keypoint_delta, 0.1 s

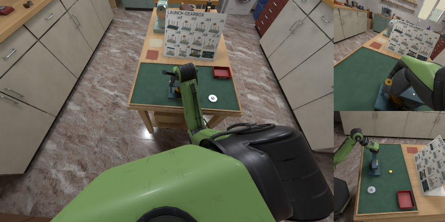R 27 510 451, -27 96 5, 17 -1 99, 8, tips 16 31 124, 15 64 125, 7 43 71, -10 40 63. Base. Camera 639, 0 89 45, 100 0 0

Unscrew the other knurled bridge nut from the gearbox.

R467494501574510506556509489t500510497i501491497m500500498r500500498 B500500500
